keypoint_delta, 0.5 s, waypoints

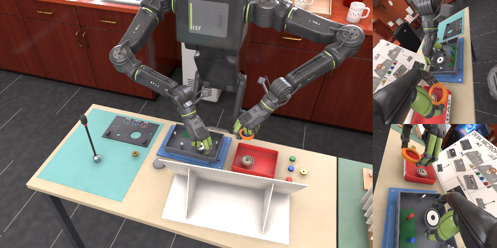R 37 950 860, 0 100 0, 55 0 -84, 59, tips 15 10 124, 24 84 125, 6 84 126, -10 40 64, -22 39 57. L 212 890 867, 0 100 0, 94 0 33, 51, tips 16 -12 124, 24 -78 125, 6 -78 125, -10 -43 56, -22 -42 51. Base. Camera 1789, -1 69 72, 100 2 0

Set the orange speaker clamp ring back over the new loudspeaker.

R500485500502500495497500503t500500500i500500500m500500500r500500501l501500503 L499500500486500495513500505t501484498i499507499m500507498r500501500l501500500 B500500500
